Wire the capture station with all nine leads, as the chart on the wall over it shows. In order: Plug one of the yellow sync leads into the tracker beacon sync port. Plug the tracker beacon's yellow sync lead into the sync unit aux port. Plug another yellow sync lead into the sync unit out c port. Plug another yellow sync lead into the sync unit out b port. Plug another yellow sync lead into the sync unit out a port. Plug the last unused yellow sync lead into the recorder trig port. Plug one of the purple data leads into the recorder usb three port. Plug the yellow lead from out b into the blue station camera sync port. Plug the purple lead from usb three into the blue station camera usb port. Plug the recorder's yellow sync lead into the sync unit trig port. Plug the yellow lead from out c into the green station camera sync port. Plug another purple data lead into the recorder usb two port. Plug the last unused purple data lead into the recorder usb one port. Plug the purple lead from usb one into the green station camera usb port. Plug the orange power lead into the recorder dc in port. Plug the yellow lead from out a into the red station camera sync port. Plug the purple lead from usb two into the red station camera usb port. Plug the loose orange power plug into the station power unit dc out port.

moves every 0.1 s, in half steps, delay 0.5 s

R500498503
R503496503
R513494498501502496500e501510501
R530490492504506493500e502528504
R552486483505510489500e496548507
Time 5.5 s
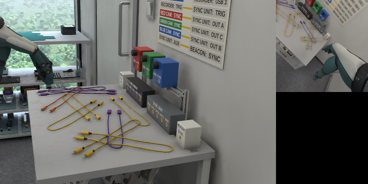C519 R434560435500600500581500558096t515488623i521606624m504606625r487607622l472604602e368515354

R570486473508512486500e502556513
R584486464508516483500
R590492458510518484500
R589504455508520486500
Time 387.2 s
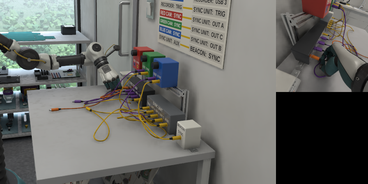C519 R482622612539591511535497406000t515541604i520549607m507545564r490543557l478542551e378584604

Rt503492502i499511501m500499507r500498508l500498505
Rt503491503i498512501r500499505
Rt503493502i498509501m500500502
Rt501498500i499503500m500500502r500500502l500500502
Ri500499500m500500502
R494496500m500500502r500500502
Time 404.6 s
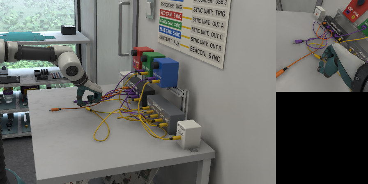C519 R453620553490599510569500572006t517532607i518562608m506544574r490540566l478539559e367553511

R486472506497482503500
R494492500492500503500
R506516494489518503500
R513528493490528502500
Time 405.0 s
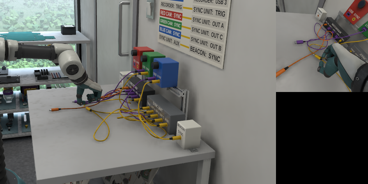C519 R453617553489599510565500576006t517532607i518562608m506544574r490540566l478539559e367552511

R514528497494526500500
R508520500496520499500
R503510503
R499502501499504499500
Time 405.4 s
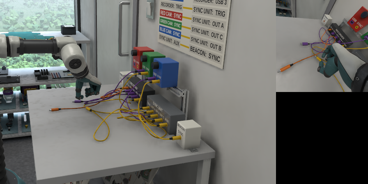C519 R451613554485599506557503582006t517532607i518562608m506544574r490540566l478539559e369553512

hold
hold
hold
R507506496
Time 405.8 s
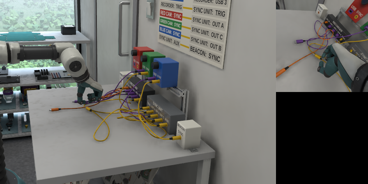C519 R453619553486599505569507572006t517532607i518562608m506544574r490540566l478539559e368558513

R518516490
R525522488
R524522490
R513522495
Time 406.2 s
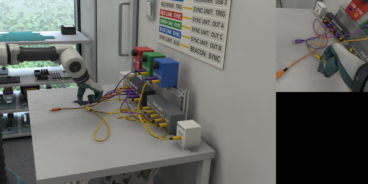C519 R454619553486599505570507571006t517532607i518562608m506544574r490540566l478539559e367558513

R503522500
R497516500
R496510502
R493504507
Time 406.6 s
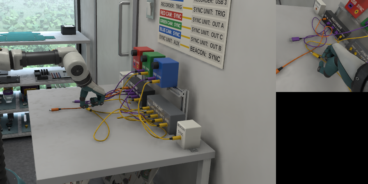C519 R458623551486599505570506571006t517532607i518562608m506544574r490540566l478539559e370567520

R492500514
R489500520
R488500522
R489502514i499501501
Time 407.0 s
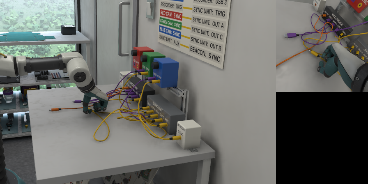C519 R459627551486599505570507571006t517532607i518562608m506544574r490540566l478539559e371570523

R493504507
hold
hold
R493504502
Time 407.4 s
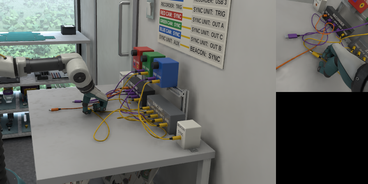C519 R458628553486599505570506571006t517532607i518562607m506544574r490540566l478539559e370571522

Ri499502502
hold
Rt500505500i500496501
hold
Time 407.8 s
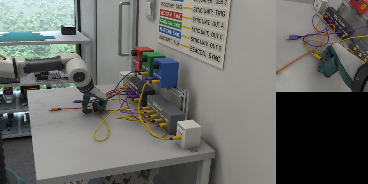C519 R458628554487599505570506571006t517532607i518562607m506544574r490540566l478539559e370572523

hold
Ri500495500
Rt500501500
Rt500498500i500499500
Rt501500499i501497499m500500499r500500499
Rt501504497i501493497m500500497r500500497l501501498
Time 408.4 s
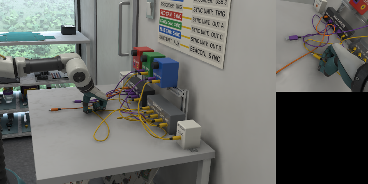C519 R458628554487599505570506571001t517536607i518560608m506544574r490540566l478539559e370572523

Rt501509495i502489495l501501497
Rt501508495m500500497r500500497
Rt501506497i502491496m500500497r500500497l501500498
Rm500500497r500500497l500500498
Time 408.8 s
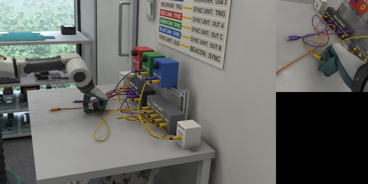C519 R458628554487599505570506571001t518536606i518560607m506544574r490540566l478539559e370572523

Rt500506497m500500497r500500497l500500498
Rt500507497i501491496m500500497r500501497l500500498
R490498502m500500497r500501497l500501498
R490492502i501490496m500500497l500501498
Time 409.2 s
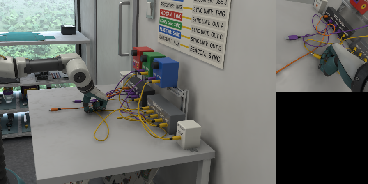C519 R458628554487599505570506571000t518540604i519556606m506544570r490540562l479540556e370572523

R493486499t501507496r500501498l500501498
R494482494t501508496i501490495m500501498
R496476490t501509495r500501499l500501499
R495474487i501490494m500501499r500501499
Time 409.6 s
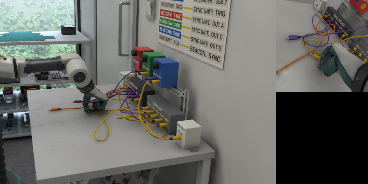C519 R458628554487599505570506571000t518540605i519556607m506544566r490540558l479540553e370572523

R495476487r500502499
hold
hold
hold
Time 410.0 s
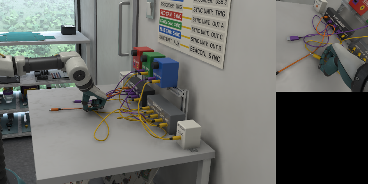C519 R457626553486599505570507571000t518540605i519555607m506544563r490541557l478541552e369570521

R503484508501506499500t501511494i500489494
R507470515501512496500t501512493i500488493
R511452527503520494500i501487492
R511444535506526494500t502513493i503487492
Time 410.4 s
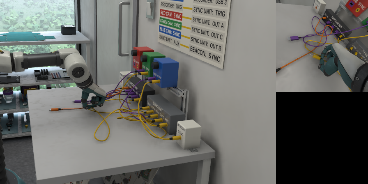C519 R457623551486599504570507571000t518540605i522554607m506545563r490543556l478542551e369566519

R515434539508534491500
R519430538507538490500
R522428535507540487500
R522430532505542486500
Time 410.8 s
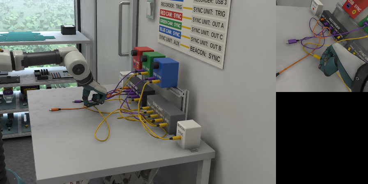C519 R459619554488599506575504566000t517540605i519554608m506545563r490543556l478542551e369564517

R520440528505546486500
R518452525504550484500
R516468521505552483500
R516476515507556481500
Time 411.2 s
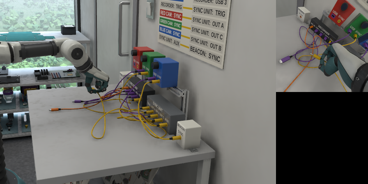C519 R463606562497599513589497546000t517540606i519554608m506545563r490543556l478542551e368558514

R514480508505560480500
R514480502505562480500
R514484502505564483500
R514490502505568486500
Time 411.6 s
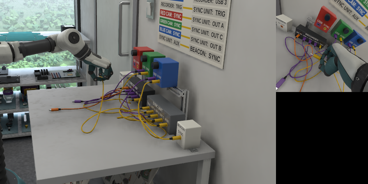C519 R468597566510598514597487519000t517540606i519554608m506545563r490543556l478542551e368561515

R516492510507570490500
R516492515506572494500
R518490522506572497500
R520490528504572501500
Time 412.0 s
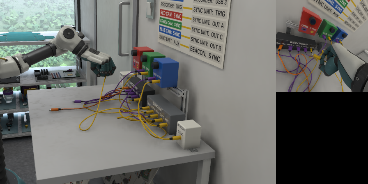C519 R472593567530595510593473473000t517540606i519554608m506545563r490543556l478542551e368583532

R522488535503572503500
R524488539500568503500
R525490538496552502500
R528492532496532502500
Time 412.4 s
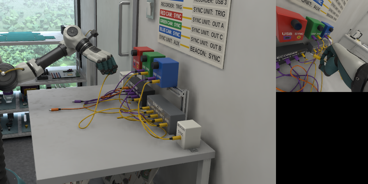C519 R476591569537593498568472432000t517540606i519554608m506545563r490543556l478542551e375593562

R530494523497514500500
R532494516
R520496508
R506496503500500500500
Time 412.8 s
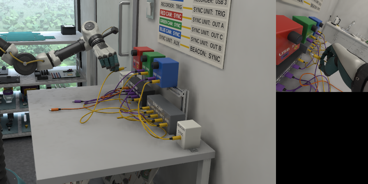C519 R480590575532594485535474410000t517540606i519554608m506545563r490543556l478542551e383586583

hold
hold
hold
R502500504501496499500
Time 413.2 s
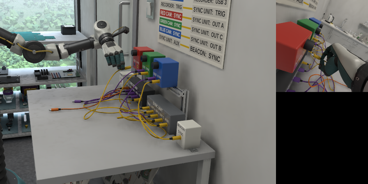C519 R487589579530593480526472408000t517540606i519554608m506545563r490543556l478542551e390573594

R507502510501492499500
R509500508501492499500
R507496507
R506494503
R506494503
